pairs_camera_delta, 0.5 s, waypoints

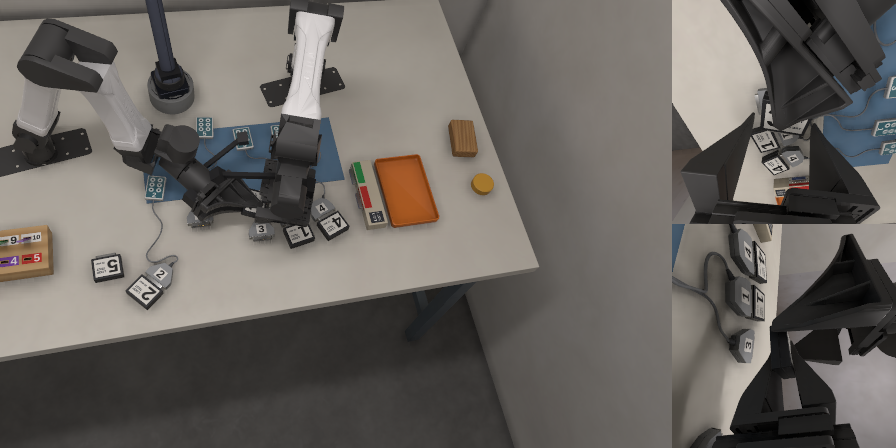R -160 -38 1238, 75 66 2, 36 -37 -85, 16. L -150 -41 1233, -18 42 89, 11 -89 44, 73. Camera 1984, 15 -43 -89

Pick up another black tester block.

R: position x=-23 y=-8 z=-6 rotation rx=+0.0 ry=-1.3 rz=-0.8 grip=-10 | L: position x=+12 y=-1 z=-8 rotation rx=-1.3 ry=+1.1 rz=+1.8
